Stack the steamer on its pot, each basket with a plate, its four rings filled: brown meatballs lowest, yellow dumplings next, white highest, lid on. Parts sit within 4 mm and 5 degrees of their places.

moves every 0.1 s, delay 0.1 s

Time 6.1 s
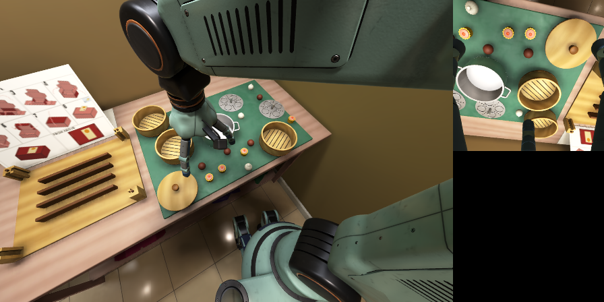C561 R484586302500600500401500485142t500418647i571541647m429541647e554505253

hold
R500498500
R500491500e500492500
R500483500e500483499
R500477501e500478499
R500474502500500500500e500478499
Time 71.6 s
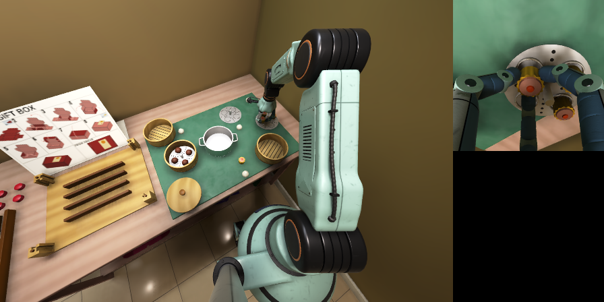C561 R551666393500600500569500572025t500481646i519511646m482510646e551547327

hold
Rt500509496i488494494
hold
Rt500507497i491495496m507497497
R500501500t500502499i497498499m502499499
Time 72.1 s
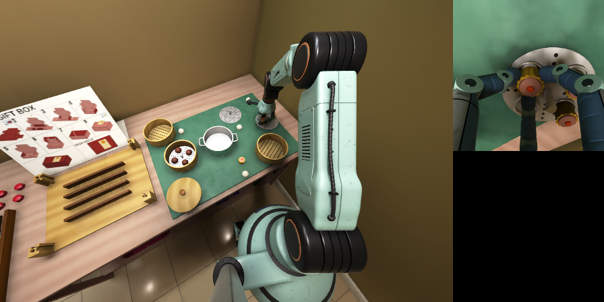C561 R551667392500600500569500572025t500482646i519511646m482510646e551547328

Rt500499500i501500500m499501500
Rt500496500i503501500m498501500
Rt500495500i505502500m496502500
R500495500t500486500i511506500m489507500
R500487499t500488500i508504500m492505500
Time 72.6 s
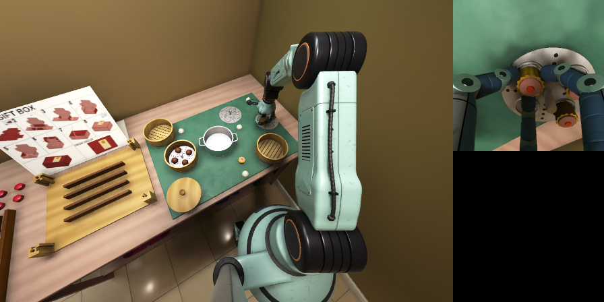C561 R551667392500600500569500572033t500477646i523513647m479512646e551547327

R497478493500501500500t500492500i505503500
R492472485500502500500t500498500
R486472473500502500500
R481475464500503500500
R479481459499504500500
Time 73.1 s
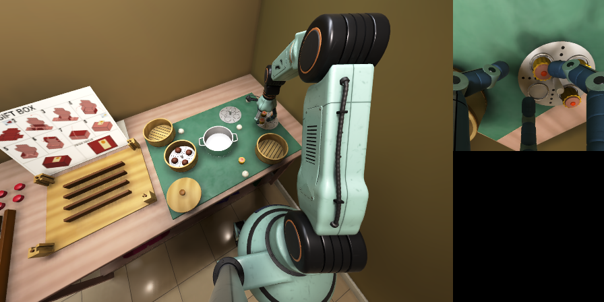C561 R548656386500600500571500571050t500467647i529517647m472517646e550537320

R478486457499505500500
R477490456499505500500
R477494455499504500500
R477497455499504500500
R477500455499505500500
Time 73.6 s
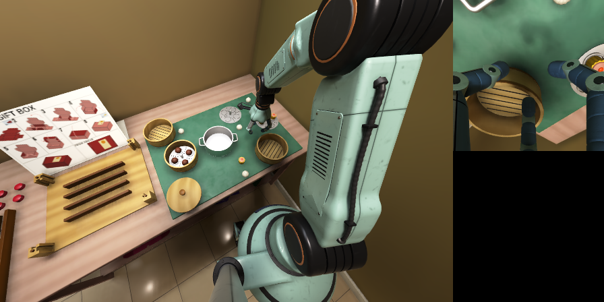C561 R536649362500600500576500565051t500467647i529517647m472517646e544522304

R477504456499505500500
R478508456500504500500
R479513459500503500500
R482516464499503501500
R488516475499502501500
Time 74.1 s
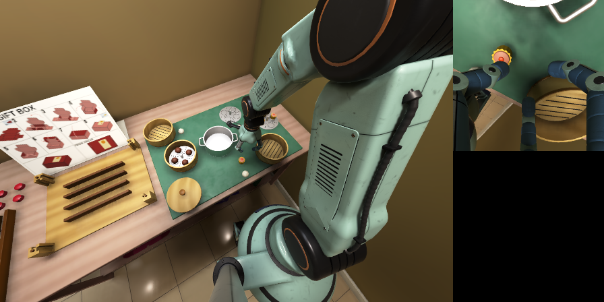C561 R524652338501600501581499558051t500467647i529517647m472517646e538516294

R493514486
R497509495500501500500
R499503499
R500500500
hold
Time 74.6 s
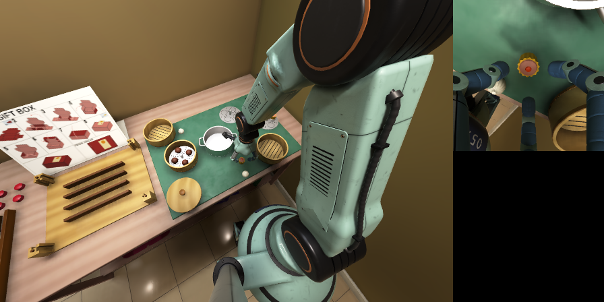C561 R520658331500600500583500556051t500467647i529517647m472517646e535518295

R500501500t500505500i496497500m503498501
R500507500
R500515500t500505500i496498500m504498500
R500519500t500505500i495498500m505497500
R500519500t500505500i495498500m505497500
R500515500t500505500i496498500m504497500
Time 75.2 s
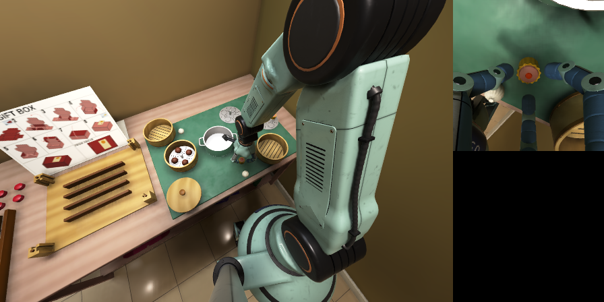C561 R520664331500600500583500556038t500474647i524514647m476514647e533522301

R500511500t500505500i496497500m505497500
R500506500t500505500i496497500m505497500
R500502500t500505500i496497500m505497500
Rt500499500i499500500m502499500
Rt500503499i495497498m505497498
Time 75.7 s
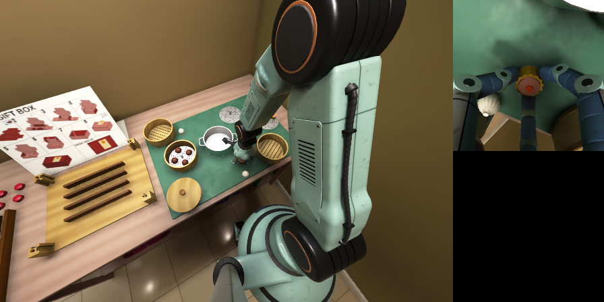C561 R520668331500600500583500556027t500479647i520511647m481511647e532524304

R500499500t500507497i491495496m509495496
R500492500t500510496i488493494m512493494
R501483502
R508474509
R515468519499501500500
R521467528499503500500
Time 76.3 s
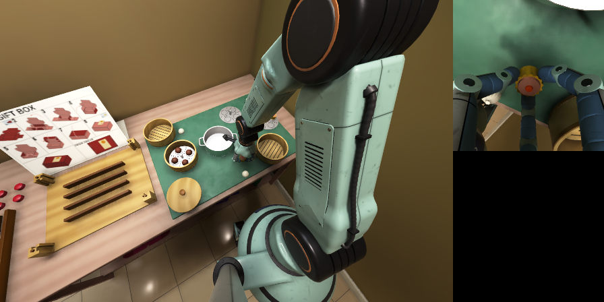C561 R522660334500600500583500556025t500480647i518511646m482510647e537518297

R526472534500503500500
R529478538500502500500
R530484539500503500500
R531491540500503500500
R532496541500503499500
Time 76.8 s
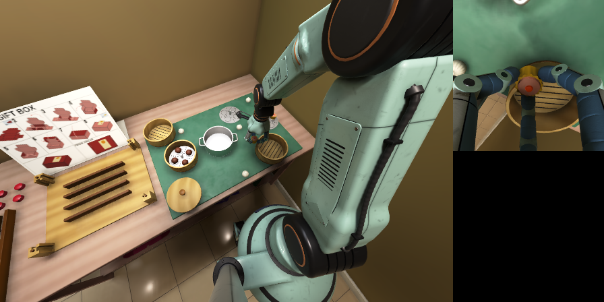C561 R537647353499600499586501551025t500480647i518511646m482510647e546519299

R532502541501503499500
R531507541501503500500
R530512539
R530516538500502499500
R528520537501503499500
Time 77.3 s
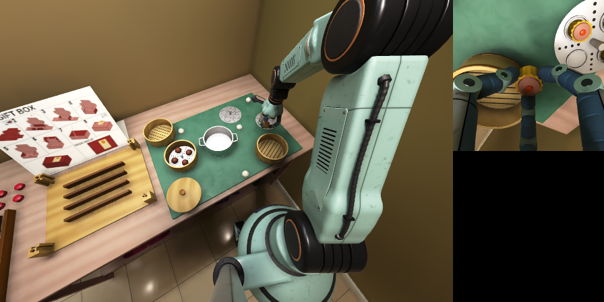C561 R554650375499600499588501547025t500480647i518511646m482510647e553530314

R525521533
R519518524501501500500
R511512514
R505506507
hold
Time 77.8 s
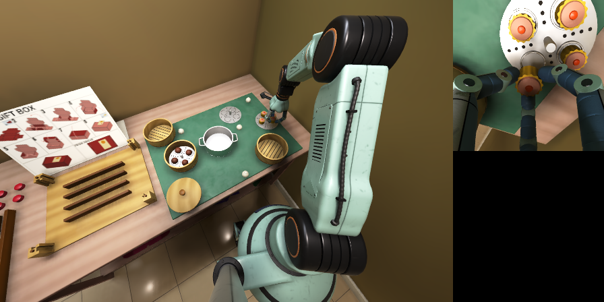C561 R564659388499600499589501545025t500480647i518511646m482510647e558540322

Ri490493495
hold
R500501500
R500509500500501500500
R501517500
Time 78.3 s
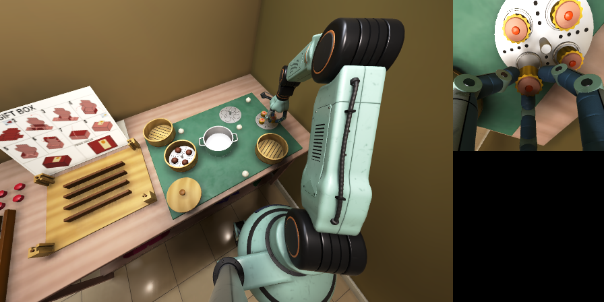C561 R565659389499600500589501545025t500480647i519510646m483510647e558541323

R500519500
R500515500
R500508500
hold
R500500500
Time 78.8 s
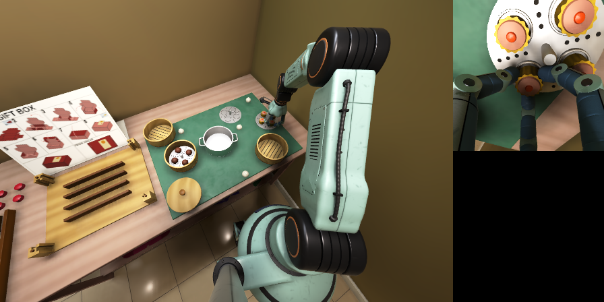C561 R565667389499600500590501544025t500480647i519510646m483510647e559545326

hold
Rt500507497i492495496m508496496
R500501500t500502499i497498499m503498499
Rt500499500i501500500m499500500
R500501500t500497500i503501500m497501500
R500499500t500495500i504503500m496503500
R500495500t500494500i505503500m495503500
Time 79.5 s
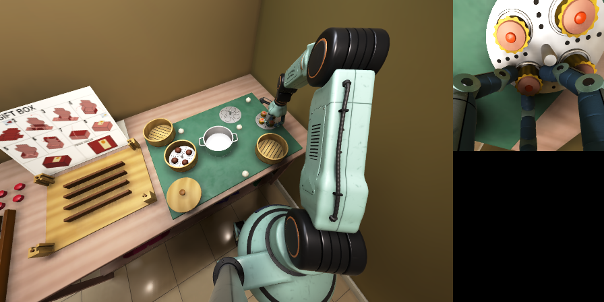C561 R565667389499600500590501544029t500478647i521511647m481511647e559545326

R500488500t500496500i502502500
R499481502500496499500m498501500
R497476505500492500500
R494480512500488500500
R492489517500486500500
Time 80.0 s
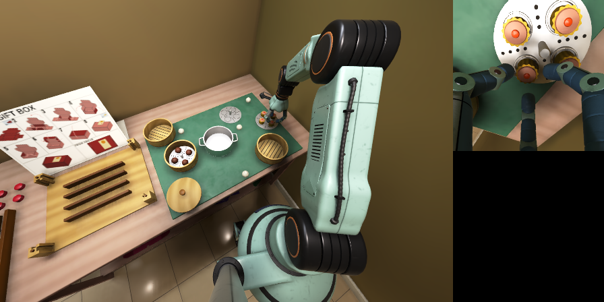C561 R564658390500600500586500551038t500473647i524514647m477513647e558541323

R491495518500488500500
R492498515500492500500
R496500509500496500500
R499500503
R500500500
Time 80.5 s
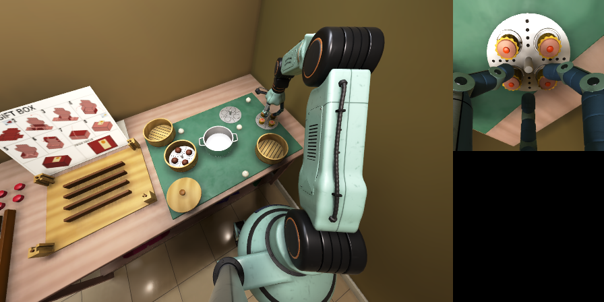C561 R561656397500600500577500564038t500473647i524514647m477513647e556545326

hold
R500501500t500505500i495497500m505497500
R500504500
R500508500t500505500m505497500
R500511500t500505500i495497500m505497500
R500513500500499500500t500505500i495497500m505497500
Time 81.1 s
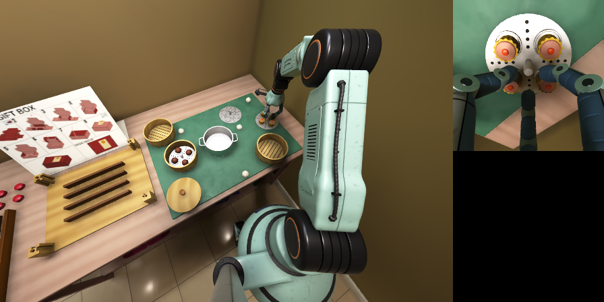C561 R561659397500600500577500564026t500479647i519511647m482510647e556546327

R500512500t500505500i495497500m505497500
R500510500t500505500i495497500m506497500
R500508500t500505500i495497500m506497500
R500506500t500505500i495497500m506497500
R500504500t500503500i495497500m506497500
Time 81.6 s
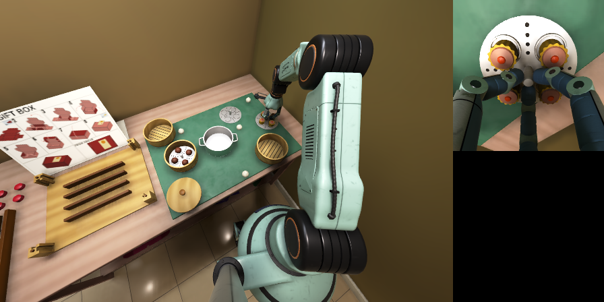C561 R561664398500600500576500565011t500486647i512507647m489506648e556549329

Rt500503498i496498497m505497497
Rt500506496i491495494m509495493
Rt500510494i487493491m513492490
Rm513492492
Rt500509496i488493493
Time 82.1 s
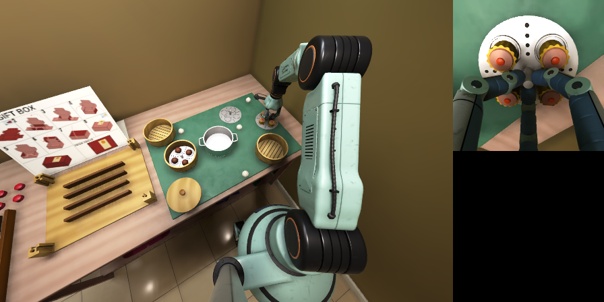C561 R561665397500600500576500565008t500487646i511506646m490506646e556549329

R500499500
R500494500
R500487499
R499477496500501500500
R499469490500503500500
R499466479500505500500
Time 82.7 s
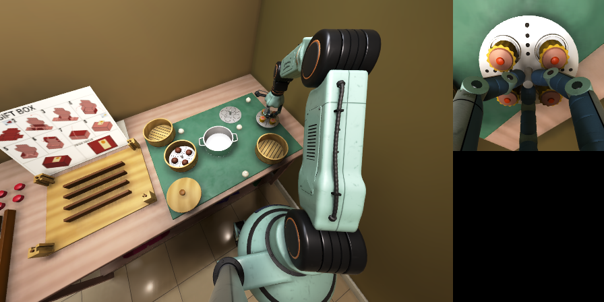C561 R560658396500600500577500564008t500487646i511506646m490506647e556546327

R498467467500507500500
R497472459500507500500
R497479455499507500500
R497487453499508500500
R497493451499509500500
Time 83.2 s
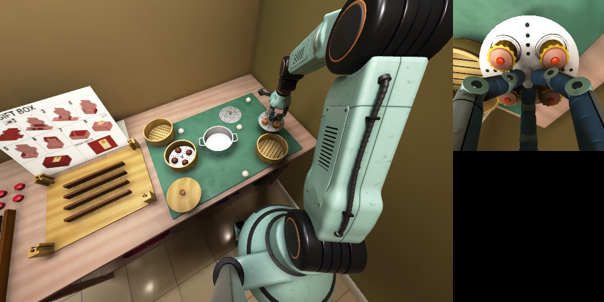C561 R559643374500600501585500552008t500487646i511506646m490506647e554524307

R497499451499508500500
R497503452499507500500
R498506458499506500500
R498508466500505500500
R499507475500503500500
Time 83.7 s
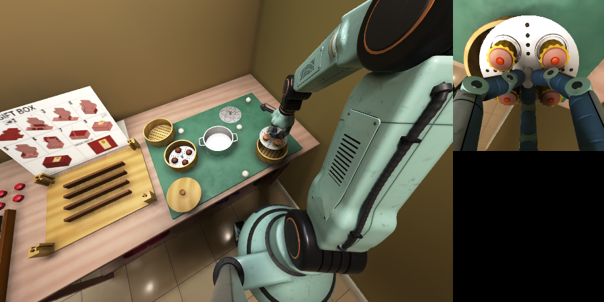C561 R558645351500600501591500542008t500487646i511506646m490506647e554517296

R499505484
R499502492
hold
hold
hold
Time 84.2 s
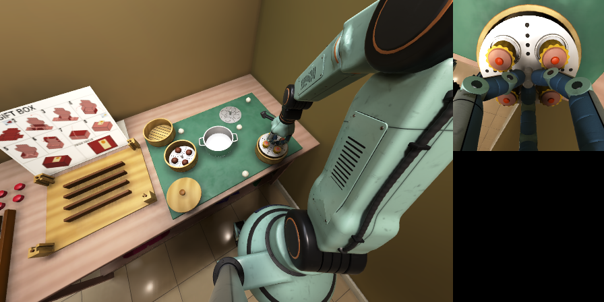C561 R557647345500600501592500540008t500487646i511506646m490506647e553515293

R501509501499501500500
R501520501
R501528501
R500530500
R500524499
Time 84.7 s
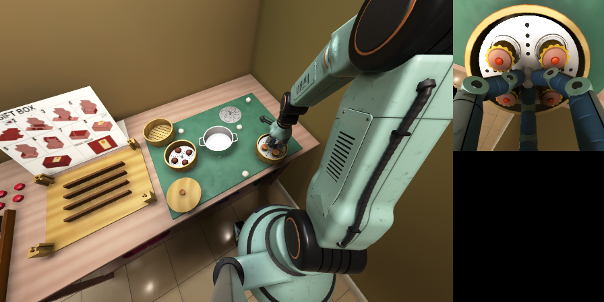C561 R557656345500600499592500539008t500487646i511506646m490506647e554519299

R500515499
R500507499
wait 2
R500501500t500507497i492495496m510494495
Rt500502499i497498499m503498498
R500501500t500499500i501501500m499501500
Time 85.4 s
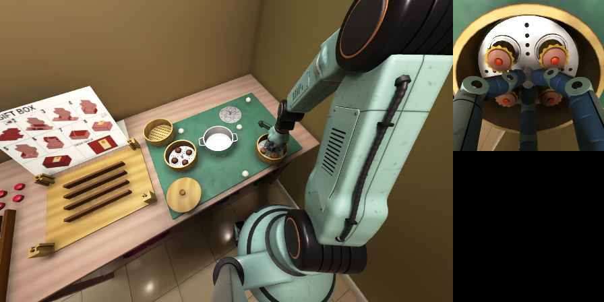C561 R557662345500600500592500539010t500486646i512506647m489506647e554523305

R500500500t500497500i502501500m497502500
R500495500m498501500
R500488500
R500478500t500501500
R500472500t500501500i501501500m498501500
R500474500t500500501
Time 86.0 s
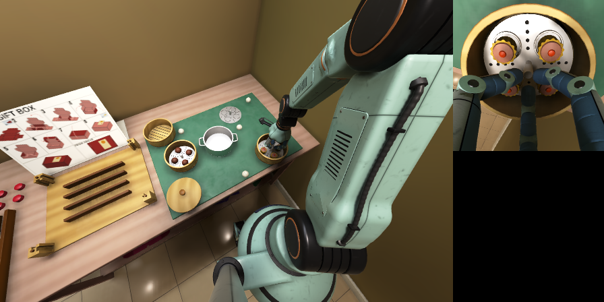C561 R557654345500600500592500539014t500485646i513507646m487507647e554518299

R500480500t500499500
R500490501
R500497501
hold
hold
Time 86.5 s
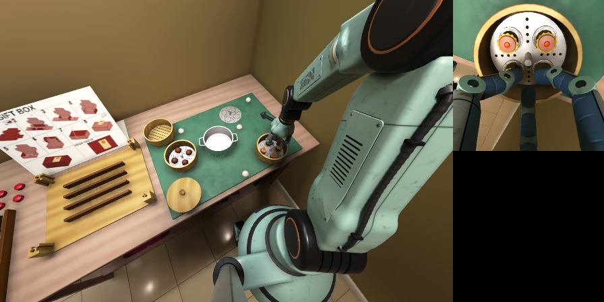C561 R557648345500600500592500539016t500484646i514508647m486508647e553516295

R494498494t500494500i505503500m495503500
R487496488t500483500i515509500m486509500
R479495481500501500500i514508500m486508500
R472496474499501500500
R466500469
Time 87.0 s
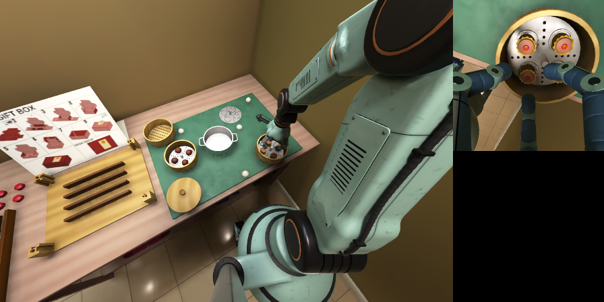C561 R549647337500600499592500538047t500468646i527516647m473516647e550513288

R464505467498500500500
R464511467498501500500
R466515469498501500500
R469519471
R472520474499500500500
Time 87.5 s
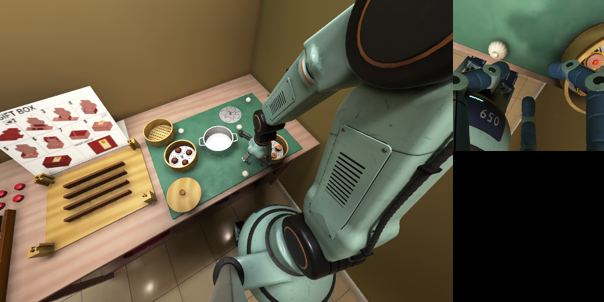C561 R530653320501600497593500538050t500467646i528516647m471517647e541512286

R479517480
R487513487
R494507494
hold
hold
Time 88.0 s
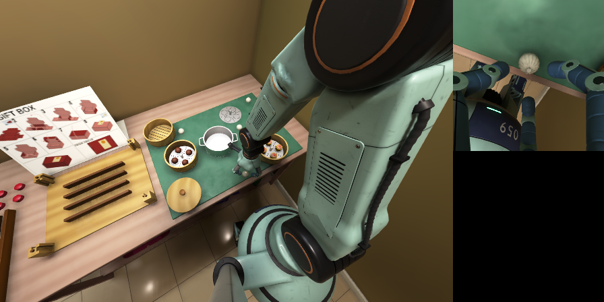C561 R523659314502600497593500538050t500467646i528516647m471517647e535515290

hold
R500507500t500504500i496498500m505497500
R500515501
R500519501t500504500i496498500m505497500
R500519500t500504500i496497500m505497499
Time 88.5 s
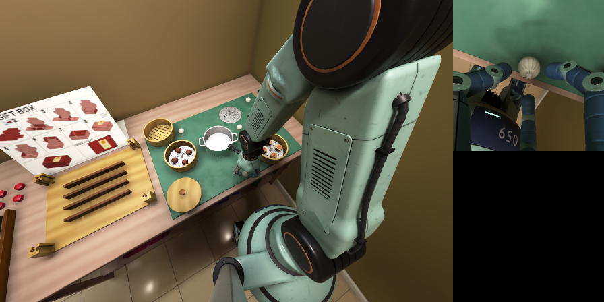C561 R523664314501600496593500538042t500471646i525515647m475514647e533518295

R500516500t500504500i496497500m505497499
R500512500500500500500t500504500i496497500m505497500
R500506500t500504500i496498500m504498500
Rt500504500i496498500m504498500
Rt500504500i496498500m504498500
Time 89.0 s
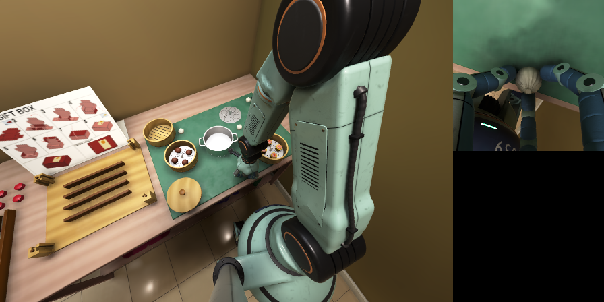C561 R523670314502600496593500537029t500477646i520511647m481511647e531522300

Rt500504500i498499500m501500500
R500498500t500502499i496498498m503498498
R500491500t500505498i492496496m508496496
R500482503t500508496i488493494m512493494
R499473515i489494495
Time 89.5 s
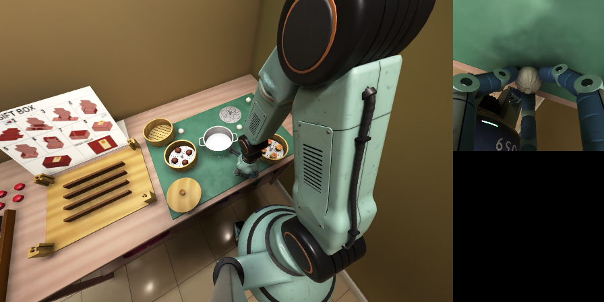C561 R523667314501600496593500538026t500478646i518511646m482510646e532521299

R498468529
R497470540t500507497m510494495
R496474547
R496480551
R496485553
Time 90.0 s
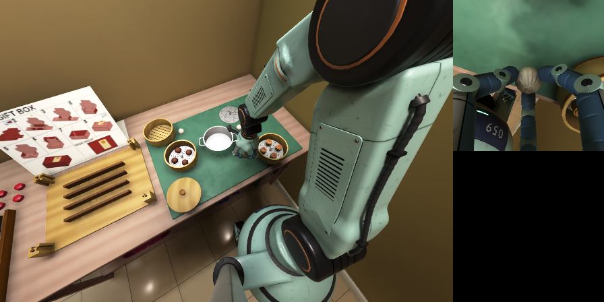C561 R522650336501600496593500538025t500479646i518510646m483510646e538516293

R496490554
R496494554500500500500
R496498554
R496502554
R495506554
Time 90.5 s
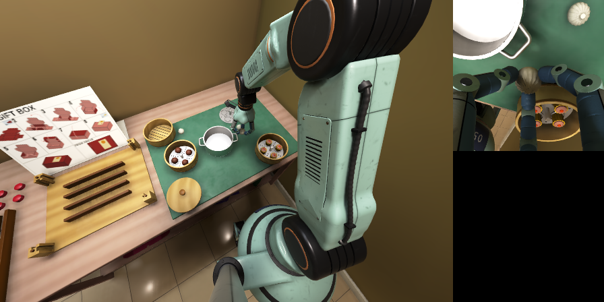C561 R520647363501600495593501537025t500479646i518510646m483510646e537523304

R495509553
R496513553
R496516552
R496519549
R496520545
